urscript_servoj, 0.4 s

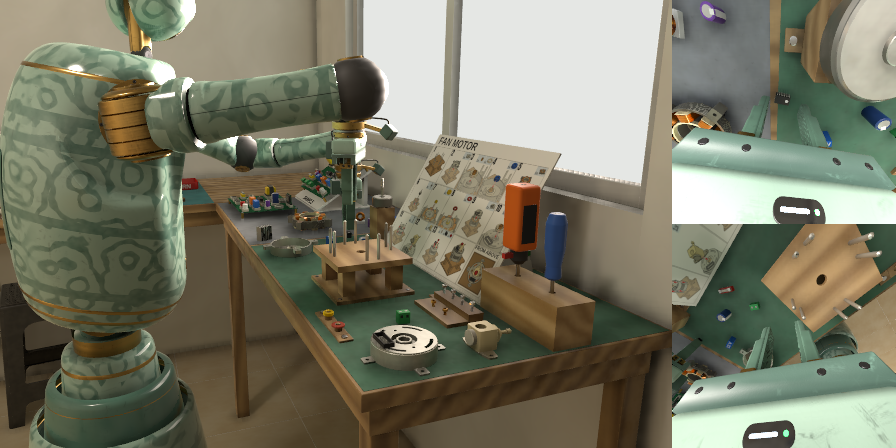R joints 111 24 -94 101 -116 106 75, 486 -66 164, 0 1 -100, -53 -85 -1, 31. L joints 73 29 -58 80 105 -126 -105, 586 206 39, 0 1 -100, -16 -99 -1, 41. Torso joints 238. Base. Camera 84 -1131 389, 32 92 -24, 94 -33 -1
servoj([1.9414, 0.4139, -1.6449, 1.7599, -2.0194, 1.8483, 1.3102]) # right
rq_move(183) # right
servoj([1.2740, 0.5065, -1.0120, 1.3905, 1.8402, -2.1931, -1.8239]) # left
rq_move(161) # left
set_torso([0.238])
set_base([0.000, 0.000, 0.0000])

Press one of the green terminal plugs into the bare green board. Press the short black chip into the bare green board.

servoj([1.9853, 0.6978, -1.7062, 1.8948, -2.0004, 1.8312, 0.9992]) # right
servoj([1.2725, 0.5082, -1.0113, 1.3937, 1.8362, -2.1905, -1.8240]) # left
set_base([0.000, 0.000, 0.0002])
